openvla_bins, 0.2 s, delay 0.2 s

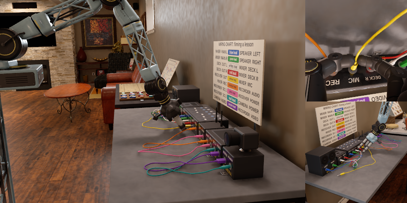R 156 135 1476, 52 76 39, -20 -34 92, 3, tips 0 -14 157, 30 125 157, 0 12 160, -30 125 157. Camera 469, -3 -98 -20

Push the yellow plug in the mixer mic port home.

132 127 128 128 128 128 1 128 127 128 128 128 128 128 126 127 128 128 128
